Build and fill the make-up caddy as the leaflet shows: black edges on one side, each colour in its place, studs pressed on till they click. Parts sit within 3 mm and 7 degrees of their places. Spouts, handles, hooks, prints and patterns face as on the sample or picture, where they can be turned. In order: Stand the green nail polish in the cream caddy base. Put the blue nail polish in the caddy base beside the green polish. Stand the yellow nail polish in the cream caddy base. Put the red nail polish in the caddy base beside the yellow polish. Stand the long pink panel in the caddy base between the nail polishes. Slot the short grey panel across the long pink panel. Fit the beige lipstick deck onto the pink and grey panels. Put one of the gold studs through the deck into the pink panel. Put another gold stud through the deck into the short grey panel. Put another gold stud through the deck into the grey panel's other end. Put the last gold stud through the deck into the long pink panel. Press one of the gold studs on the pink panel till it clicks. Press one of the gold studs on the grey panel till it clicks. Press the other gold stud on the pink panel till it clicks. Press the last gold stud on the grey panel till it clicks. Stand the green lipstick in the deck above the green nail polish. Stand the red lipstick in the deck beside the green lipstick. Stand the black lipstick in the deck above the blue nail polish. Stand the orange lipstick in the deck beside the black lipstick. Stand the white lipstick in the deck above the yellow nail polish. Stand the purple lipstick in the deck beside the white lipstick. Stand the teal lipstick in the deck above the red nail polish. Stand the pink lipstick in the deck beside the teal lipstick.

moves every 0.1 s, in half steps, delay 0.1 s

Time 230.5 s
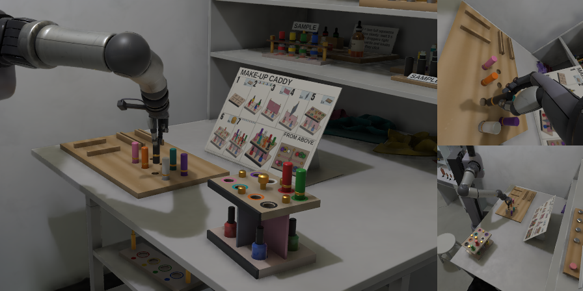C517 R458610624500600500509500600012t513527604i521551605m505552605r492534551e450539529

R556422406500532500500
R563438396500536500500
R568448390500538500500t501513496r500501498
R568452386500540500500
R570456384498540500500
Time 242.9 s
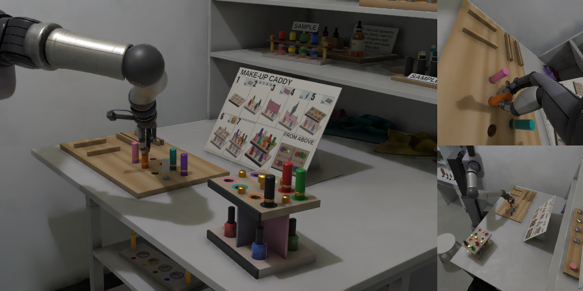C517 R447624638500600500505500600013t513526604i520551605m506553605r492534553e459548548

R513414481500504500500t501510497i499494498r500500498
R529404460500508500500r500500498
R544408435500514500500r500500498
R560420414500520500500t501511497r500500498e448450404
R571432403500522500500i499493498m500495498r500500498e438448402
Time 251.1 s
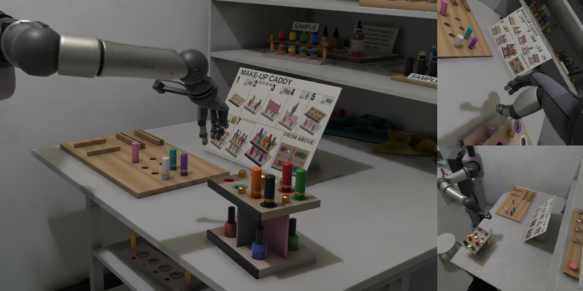C517 R492592561500600501547499588032t512517604i520561606m505562605r492534555e420537504

R435536626500460500500
R433538626500460502500
R436542624500460500500
R436544624500460500500
R436548622500460500500
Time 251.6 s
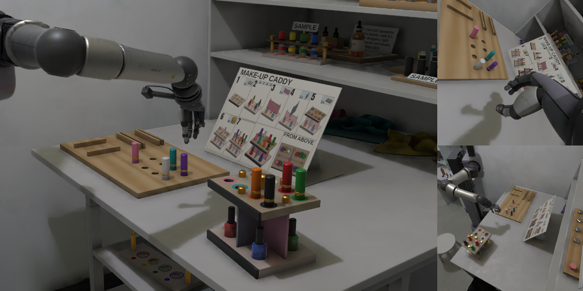C517 R480599586500600501521500598032t512517604i520561606m505562605r492534555e431537510

R436550622500460500500
R438554618500462500500
R442558610500466500500
R452558589500472500500
R468554560500482498500
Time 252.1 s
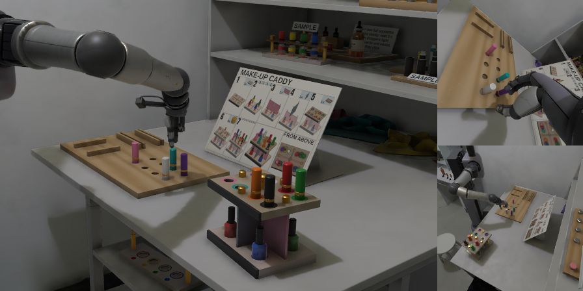C517 R468610610499600500494500600032t512517604i520562606m505562605r492534555e446541524

R482540531500490498500
R489524513
R496512506
hold
hold
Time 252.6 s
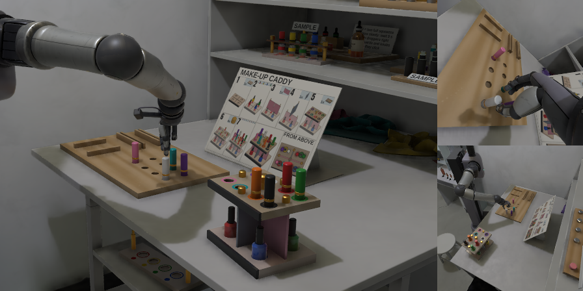C517 R465617615500600500488500599032t512517604i520562606m505562605r492534555e450542529

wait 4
R498498500
hold
hold
R496514498
R496528498t500501500i500499500
R496538498t500505499i500497499m500497499
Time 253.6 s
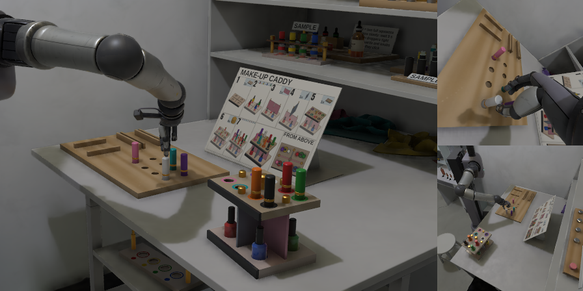C517 R465618615500600500488500599032t512517604i520561606m505562605r492534555e450542529

R498538500t500503500i500496500m500496500
R498530500t500504500i500495500m500495500
R498518500i500496500m500496500
Rt500503500i500495500m500495500
Rt500503500i500495500m500495500
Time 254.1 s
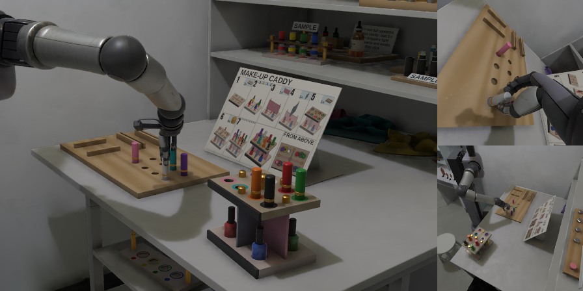C517 R464624615500600500488500599023t513521604i520556605m505557605r492534555e451543531

R498500502t500503500i500495500m500495500
Rt500503500i500495500m500495500
Rt500499500i500495500m500497500
Rt500502499i500499499m500499499
Rt501508498i499498499m500497498r500500499
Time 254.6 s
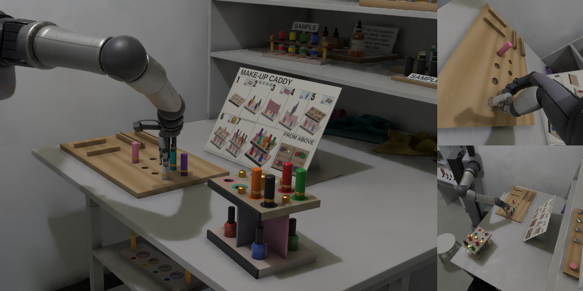C517 R464625615500600500488500599015t513522605i520550606m505551606r492534555e451543531

Rt501515496i499496498m500496498r500500497
R498490500t501515496i499494498m500494498
R498470500
R505450492500504500500i499493498m500492497r500500498
R517436479500510500500r500500498
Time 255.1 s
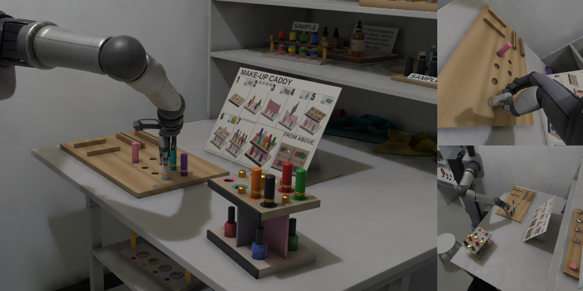C517 R464622615500600500488500599013t513526604i520550605m505552605r492534552e450542529

R535428454500518500500r500500498
R553426431500528500500
R566428412500536500500r500500498
R573430403500540500500
R577434399500542500500
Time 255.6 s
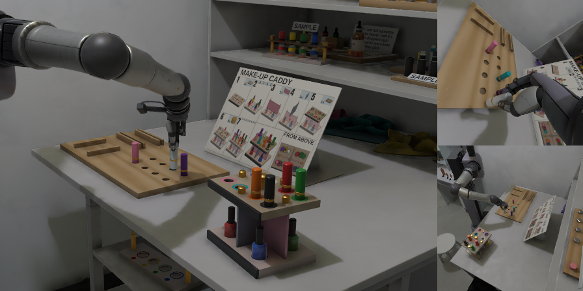C517 R474608603500600500505500600012t513525604i520550605m506552605r492534549e440540517

R579438397500544500500r500501499
R581442395500544500500
R581444393500544500500
R581448393498544500500
R584450391498546500500r500501499
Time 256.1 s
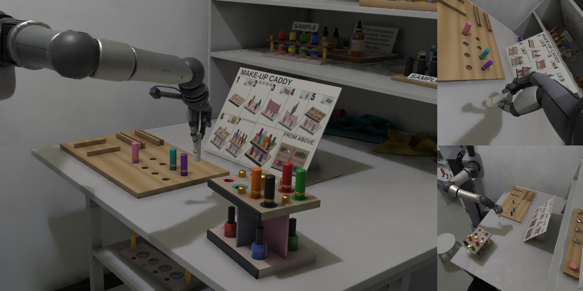C517 R490596582500600501534499594012t513525604i520550605m506552605r492535548e430538510

R586454392498546500500
R586458390500546500500
R586462390500546500500
R586464390500546500500
R586468390498548500500
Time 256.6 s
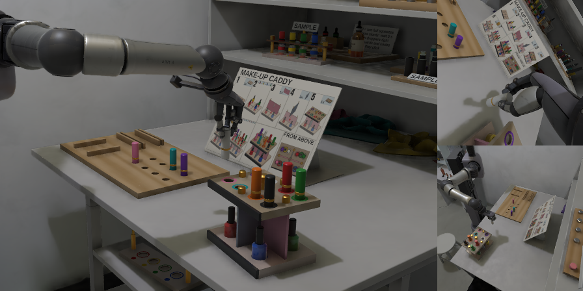C517 R508588559500600500562500578012t513525604i520550605m506551605r492536547e428537509

R586472390498548500500
R581484395498546500500
R575498405500540498500
R557516426500532498500
R537530454
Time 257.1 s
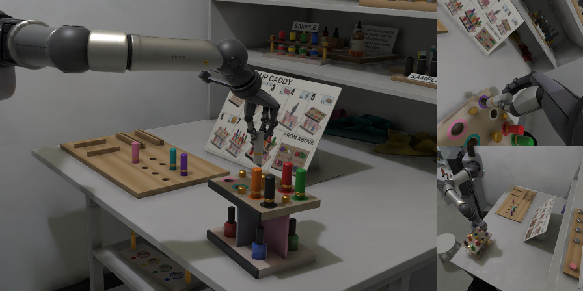C517 R524585537499600501583500555012t513525604i520550605m506551605r492536547e433536512

R518532477498510500500
R507522492
R502512498
hold
hold
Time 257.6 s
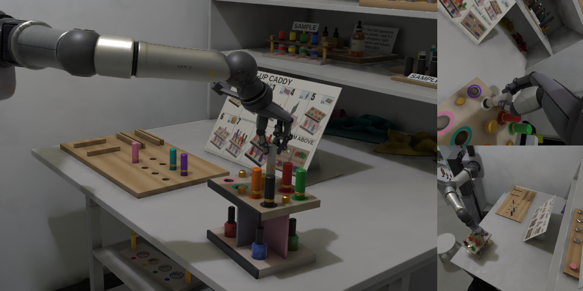C517 R528589533500600500587500550012t513525604i520550605m506551605r492536547e435538513

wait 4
R498498504
hold
hold
hold
R496500504500502498500
R494504504498502496500
R492506505496500494500
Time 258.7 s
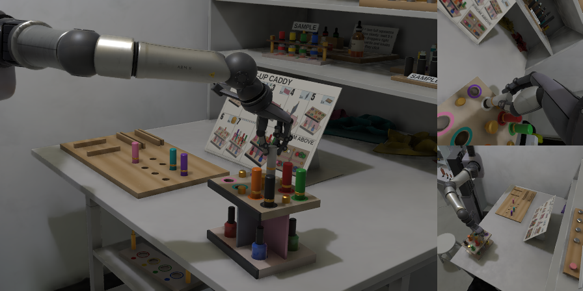C517 R528590533500600500587500549012t513525604i520550605m506551605r492536547e435538513

R492510503
R494512504
R498514504
R498514504
R500514502
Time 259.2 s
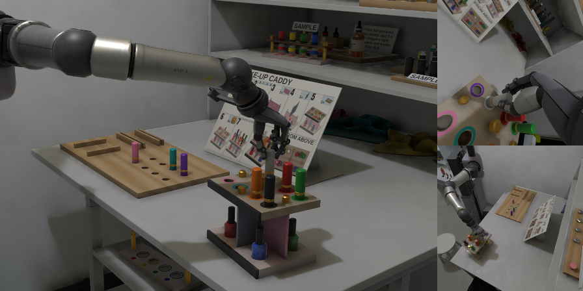C517 R527593533502600499587499550012t513525604i520550605m506551605r492536547e434538512

R498512502
hold
hold
hold
hold
Rt501508498i499496499m499495498
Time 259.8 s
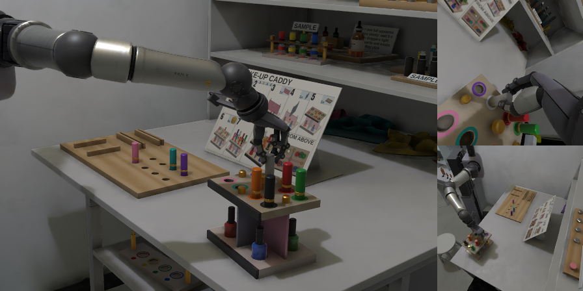C517 R527594533502600499587499550012t513525604i520550605m506551605r492536547e434538512

R500496502t500502500i500499500m500499500
Rt500499500i500501500m500501500
Rt500498500i500502500m501503500
Rt500497500i500504500m500504500
Rt500495500i500507500m500506500r500500501
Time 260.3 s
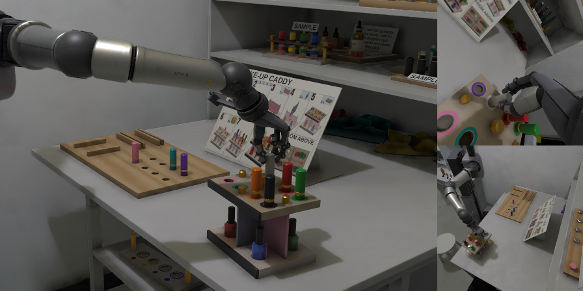C517 R527594533502600499587499550016t513523604i520551606m505553606r492536547e434538512

Ri500508500m500506500r500499504
Rt500498500m500504500
Rt500499500r500499505
R498488502r500499505
R498472502
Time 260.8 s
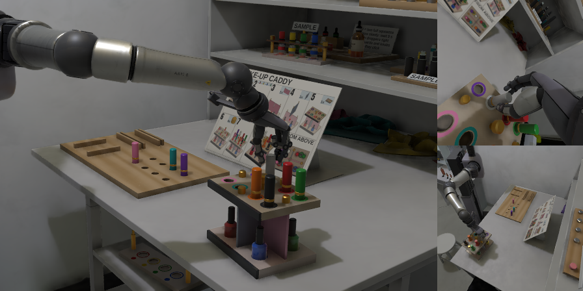C517 R527594533502600499587499550028t513519604i520560606m506560606r492534552e434538512

R493460512500498500500t500498500i499502500m500502500
R484456529500494500500
R470464556500486500500
R452476583500478502500
R441492606500474502500
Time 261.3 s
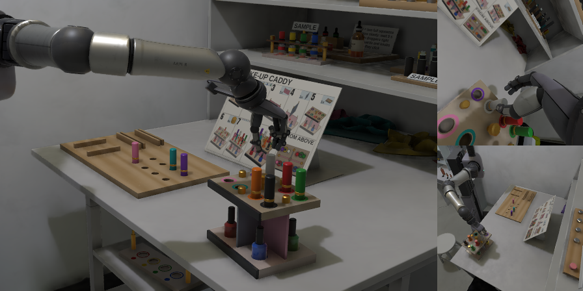C517 R525588537502600499585499552031t513518604i520562606m506562606r492534555e432536511

R434502620500470502500
R430512624500468500500
R429516626502468500500
R429522626502468500500
R429526626502468502500
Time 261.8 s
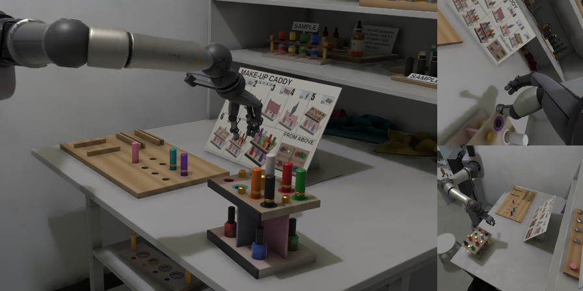C517 R511589562502600499572499570032t513517604i519562606m506562606r492534555e430533510

R429530626500466502500
R432532624500468502500
R432536624500468502500
R432538622500468502500
R432542620502468502500
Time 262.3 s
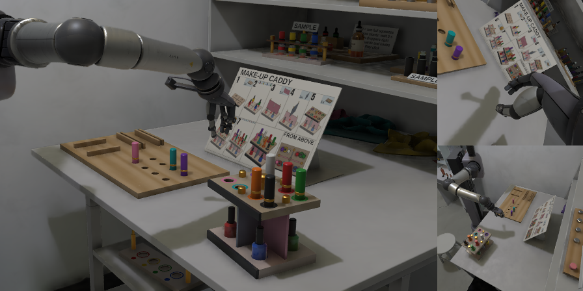C517 R498595586501600499554500584032t513517604i519562606m506562606r492534555e437533515

R432546620502468500500
R432550618500470500500
R432552618500470500500
R436556612500472502500
R441560606500472502500
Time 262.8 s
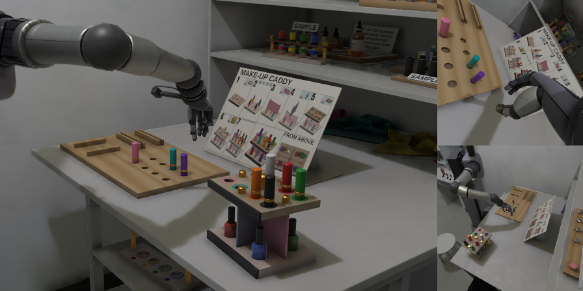C517 R484605610501600500535500594032t513517604i519562606m506562606r492534555e448538526

R450560585500478500500
R466554556500486500500
R480540531502492500500
R491526513
hold
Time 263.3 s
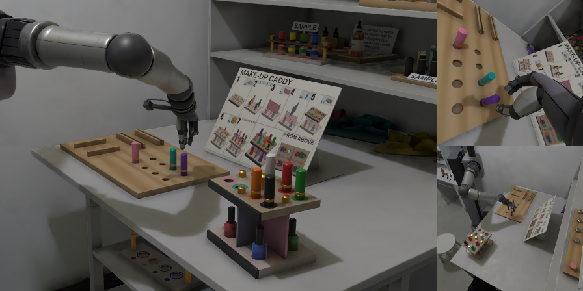C517 R477616624500600500523500597032t513517604i519562606m506562606r492534555e454542536

hold
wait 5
R498500500
hold
hold
R496514498
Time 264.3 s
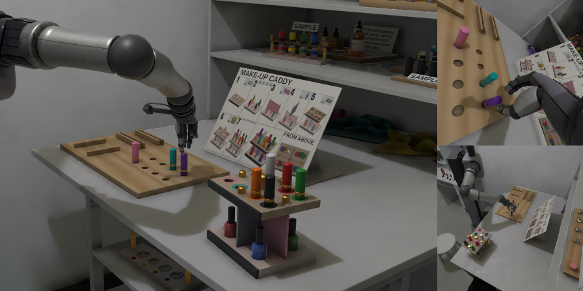C517 R477617624500600500523500597032t513517604i519562606m506562606r492534555e454543536

R496528498t500501500i500499500m500499500
R496538498t500506499i500497499m500497499
R498538500t500503500i500496500m500496500
R498528500t500504500i500495500m500495500
R498516500t500503500m500495500
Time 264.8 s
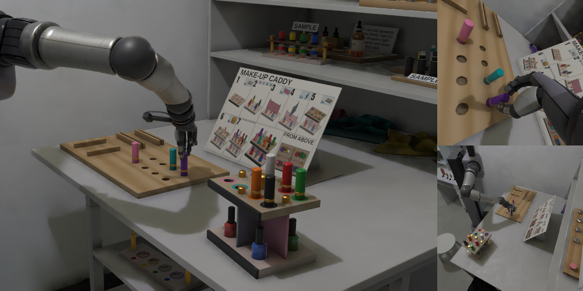C517 R477624624500600500523500597024t513521604i519558605m506558605r492534555e455544538

Rt500503500i500495500m500495500
R498504502t500503500i500495500m500495500
Rt500503500i500495500m500495500
Rt500503500i500495500m500495500
Rt500499500i500494500m500499500
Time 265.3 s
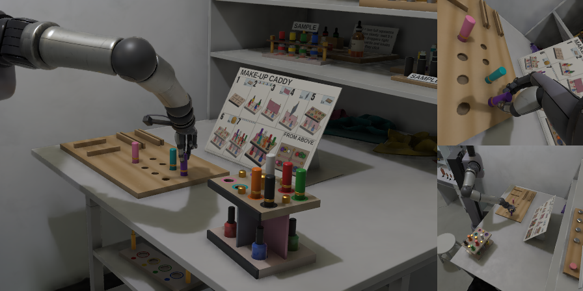C517 R476625624500600500523500597016t513524604i520552606m506552606r492534555e455544539

Rt500503499i500498499m500498499
Rt500509498i500497499m499496498r500500499
R498500500t501514496i499497498m499495497r500500497
Rt501511497m500496498
R498496500i499495498m500495498
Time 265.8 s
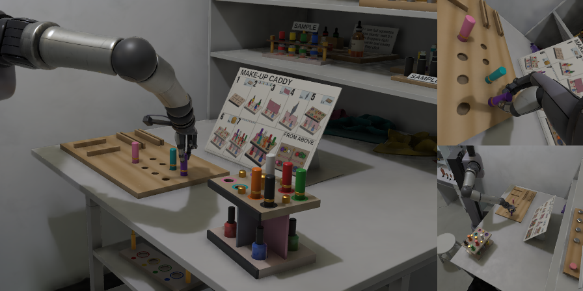C517 R476625624500600500523500597013t513525604i520551605m505551605r492534553e455544539

R498480500t501509498r500500498
R500460498r500500498
R507440484500502500500
R519428463500506500500r500500498
R534424436500512500500
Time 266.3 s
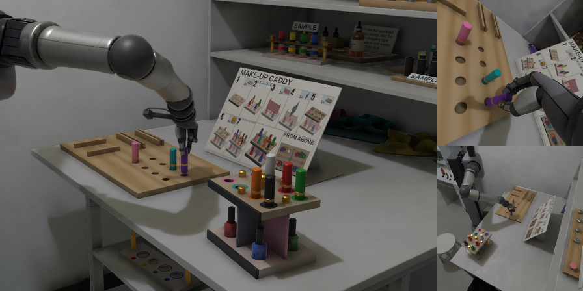C517 R478617621500600500524500597013t513525604i520551605m505551605r492534550e453542534

R548424413500516500500r500500498
R557428398500518500500e448464432
R560432390500518500500e446468436
R562436386498518500500r500501499e446478440
R564438384498520500500e447488446
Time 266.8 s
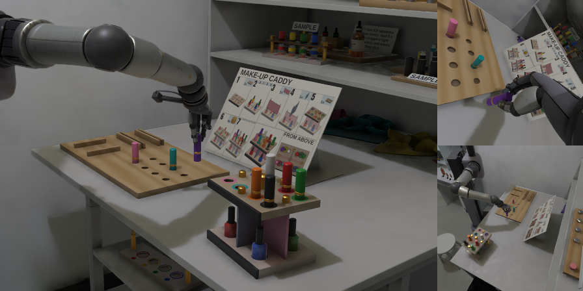C517 R489603601500600500535500594013t513525604i520551605m505551605r492534548e443536521

R564442382500520500500e451492455
R564448380500520500500
R566450380500520500500r499501499
R566454380500520500500
R568458380500520500500
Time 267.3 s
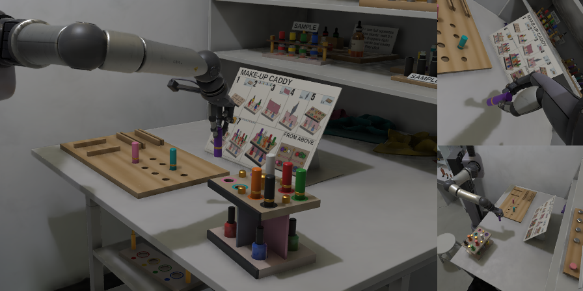C517 R503592577500600500548500588013t513525604i520551605m505551605r491535547e434535513

R568462378500522500500
R568466376500522500500t501511497r500501500
R568472376498522500500t501512496i499494498m500494498
R564482386498520500500t501513496i499493498
R555494399498518500500t501514496m500493498
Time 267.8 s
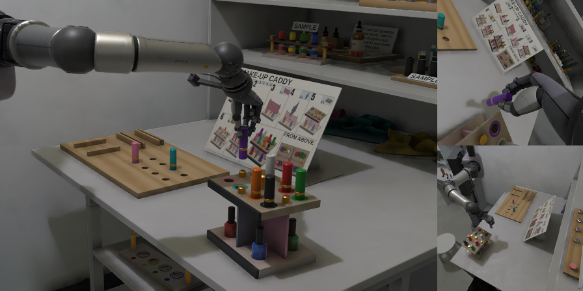C517 R517586552500600500560500580013t513526604i520551605m505551605r491536547e434537512

R539510430m500493497
R523520459i498492498
R509520483m499493497
R502512494500502498500
R500506500
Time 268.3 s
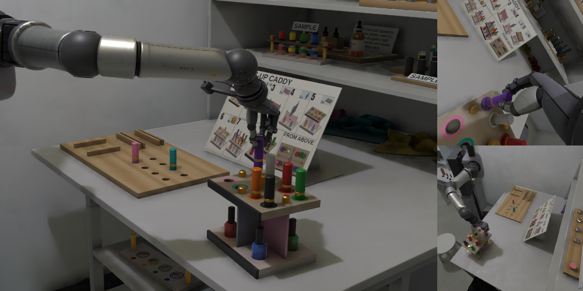C517 R522589542500600500564500577012t513525604i520550606m505551606r491536547e436538514

hold
hold
Rt501509497i499495498m500495498
hold
hold
hold
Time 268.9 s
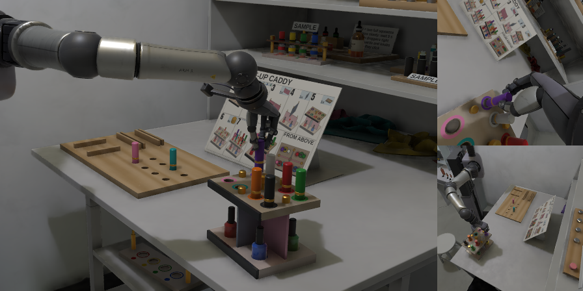C517 R522590542500600500565500576013t513525604i519551605m505551606r491536547e436539514

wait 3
R498500504
R496506504
R496510504
R496512504498500498500
R498512504
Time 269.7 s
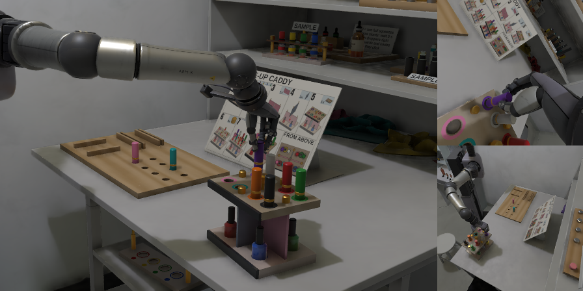C517 R522591543500600500565500576013t513525604i519551605m505551606r491536547e435539514

R498512504
R498514502500500500500
R498514502
R498514502
hold
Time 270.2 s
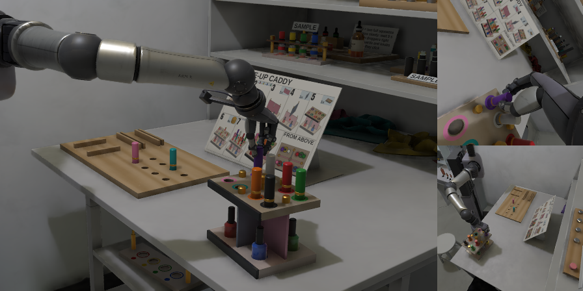C517 R522594543501600500565500576013t513525604i519551605m505551606r491536547e436539514

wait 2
Rm500496498
R500498502t501505499i500498499m500498499
Rt500499500i500501500m500501500
Rt500498500i500502500m500502500
Rt500497500i500503500m500503500
Rt500496500i500504500m500504500
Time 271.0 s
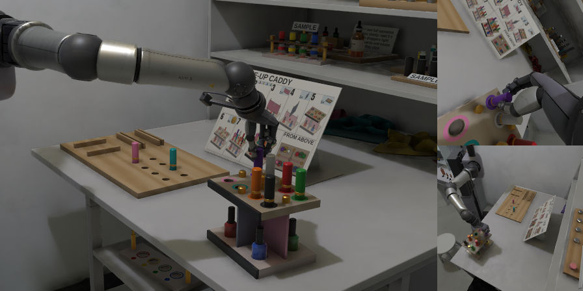C517 R522595543501600500565500576017t513523604i519552605m505552606r491536547e436540514

Rt500495500i500507500m500507500r500499502
Rt500498500r500498505
Rt500499500r501498505
R498488502r501498506
R498470502
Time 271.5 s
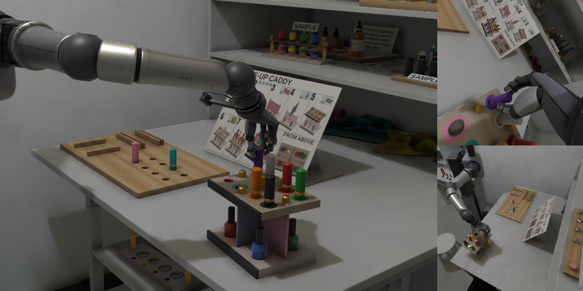C517 R522595543501600500565500576027t513519604i519559605m505559606r492534551e436540514

R493456512500498500500t500498501i500502500m500502500r500500503
R482452529500492500500
R468460556500482500500t500498500
R450476585500470500500
R437490608500460500500
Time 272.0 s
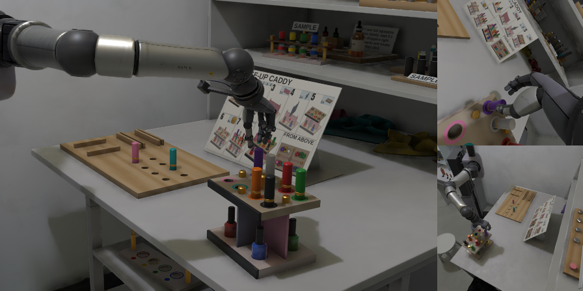C517 R519587548501600500560500580031t512517605i519561605m505561606r492534555e434537513

R430502622500456500500
R425510627500454500500
R425516627500454500500
R425522627500454502500
R425526625500454502500
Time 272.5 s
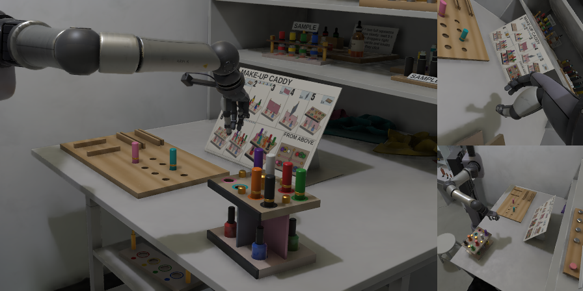C517 R505588572501600500533500594032t512517604i519561605m505561606r492534555e436537514

R425528625500454502500
R425532625500454500500
R425536625500456500500
R428540623500456500500
R428544621500456500500
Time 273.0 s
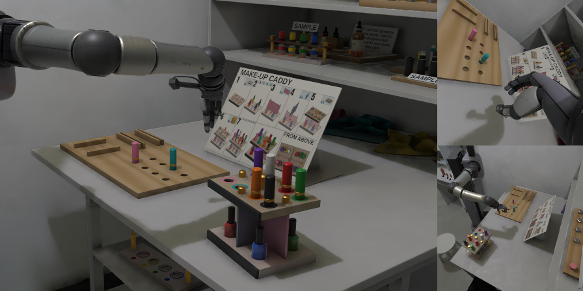C517 R490595597501600500502500600032t512517604i519561605m505561606r492534555e444539522

R428546621502456500500
R428548619502456500500
R430552620500456500500
R432556614500458500500
R435562608500462500500
